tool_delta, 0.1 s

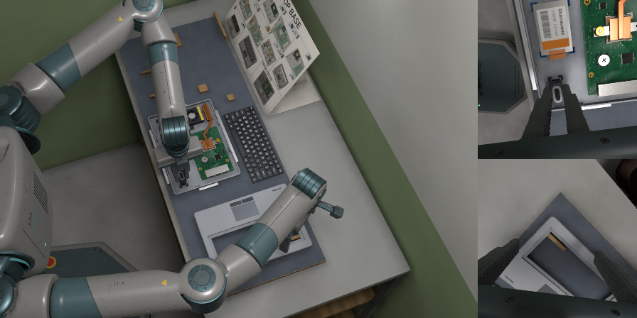R 177 1541 620, 0 100 0, -56 0 -83, 128. L -152 1614 817, -1 100 1, 94 0 35, 19. Base. Camera 2510, 1 88 48, 100 -1 0

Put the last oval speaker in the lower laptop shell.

R500500500 L500498507500500500481 B500500500
